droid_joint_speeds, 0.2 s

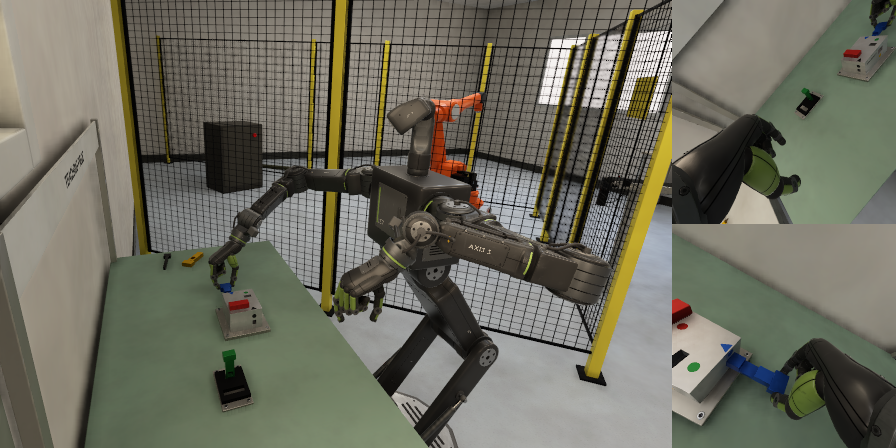R joints 80 53 -100 95 61 -38 57, 558 -211 50, -2 24 -97, 100 8 0, 17, tips 14 24 124, 15 66 125, 6 45 62, -10 43 56, -22 42 51. L joints 86 98 -70 132 88 -66 21, 361 344 234, -1 0 -100, -96 27 1, 33, tips 15 -13 124, 15 -80 125, 6 -44 74, -10 -40 66, -22 -39 59. Torso joints 424. Base. Camera 690 973 680, -37 -87 -33, -92 38 5

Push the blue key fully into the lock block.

[0.00, -0.15, -0.01, 0.07, -0.21, -0.11, 0.30, 0.98, 0.000, 0.000, 0.000, 0.000, 0.000, 0.000, 0.000, 0.000, 0.000, 0.000, 0.000, 0.000, 0.000, 0.000, 0.000, 0.00, 0.00, 0.01, 0.00, 0.00, -0.01, 0.00, 0.66, 0.000, 0.000, 0.000, 0.000, 0.000, 0.000, 0.000, 0.000, 0.000, 0.000, 0.000, 0.000, 0.000, 0.000, 0.000, -0.002, 0.000, 0.000, 0.00]
